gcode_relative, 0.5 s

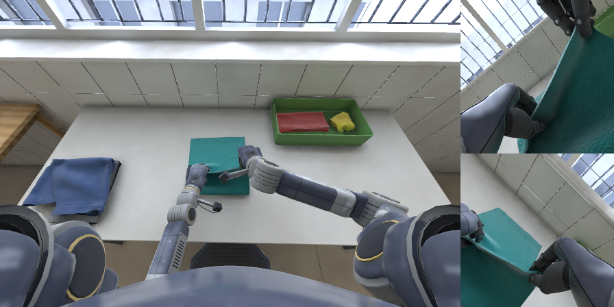R 413 -49 910, 14 3 -99, 97 19 14, 0, tips 15 37 125, 21 49 125, 4 49 125, -12 47 122, -28 49 110. L 417 103 828, 52 -7 -85, -84 12 -52, 2, tips 15 -36 126, 21 -55 126, 3 -50 127, -12 -48 122, -28 -49 109. Base. Head 0 58. Camera 101 0 1488, 53 0 -85, 0 -100 0

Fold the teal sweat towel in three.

T2 G91 G1 X1.0 Y-0.5 Z-0.5 A0.6 B3.0 C0.0 S0.0
T2 M100 (thumb) 4.0 -30.1 -14.8
T2 M100 (index) -1.2 15.7 -7.3
T2 M100 (middle) 0.7 8.0 -4.8
